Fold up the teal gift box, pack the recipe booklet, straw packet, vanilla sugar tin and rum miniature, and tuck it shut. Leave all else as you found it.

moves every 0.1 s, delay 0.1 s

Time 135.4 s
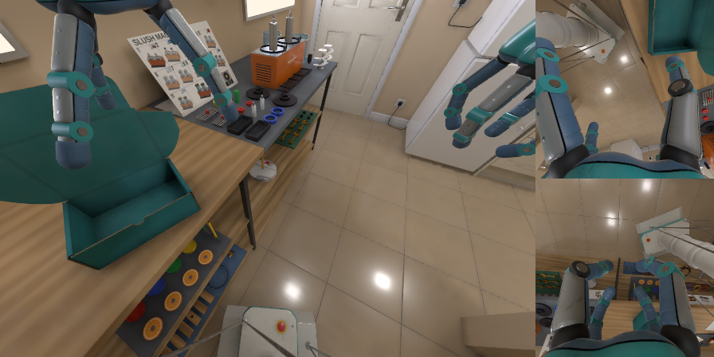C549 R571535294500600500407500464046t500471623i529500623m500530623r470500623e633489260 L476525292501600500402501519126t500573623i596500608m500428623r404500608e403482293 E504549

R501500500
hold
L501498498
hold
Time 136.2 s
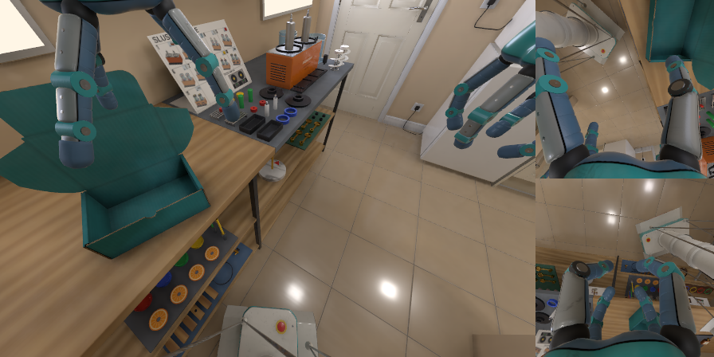C549 R571535293500600500407500464046t500471623i529500623m500530623r470500623e634489256 L477525292501600500402501519126t500573623i596500608m500428623r404500608e405481294 E504549

hold
B500500500 E504500
E521495
E551488
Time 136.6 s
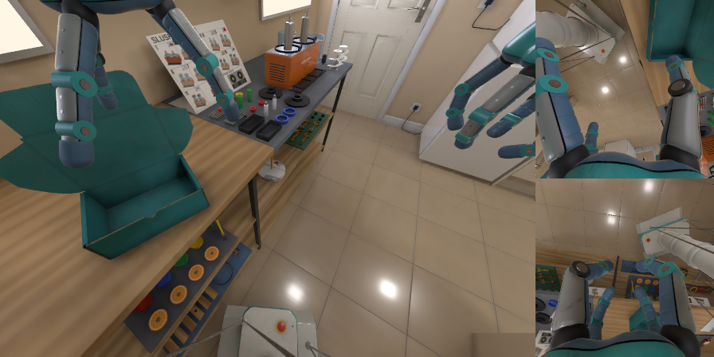C549 R572535293500600500406500465046t500471623i529500623m500530623r470500623e634489255 L477525292501600500402501520126t500573623i596500608m500428623r404500608e405481294 E504549

E585479
E614472
E632467
E635466
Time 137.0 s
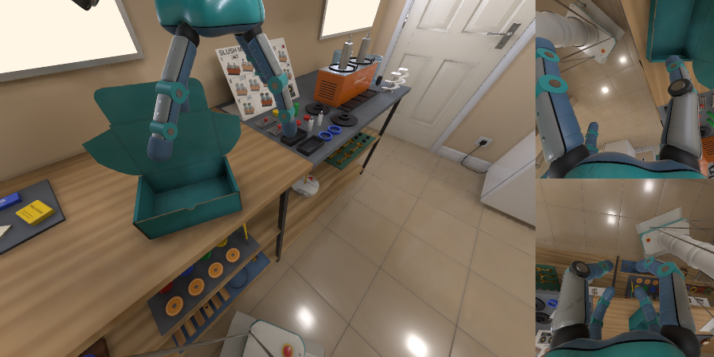C544 R591537263500600500400500501046t500471623i529500623m500530623r470500623e635491205 L503527297501600499416501554126t500573623i596500608m500428623r404500608e436484325 E526544

E624469
E600476
E565484
hold
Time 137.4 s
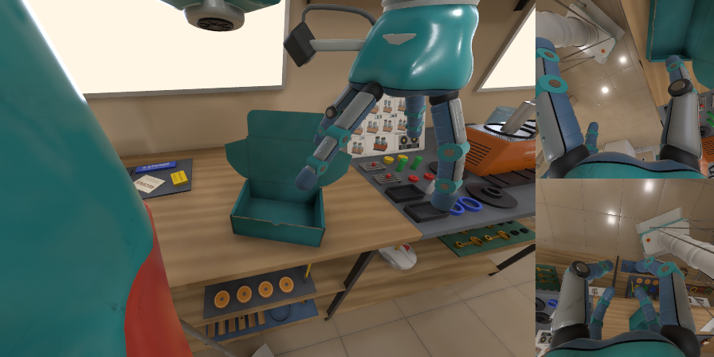C536 R598540214500600500414500551046t500471623i529500623m500530623r470500623e608494142 L538531287500600499454501589126t500573623i596500608m500428623r404500608e494487344 E555537

hold
hold
hold
hold
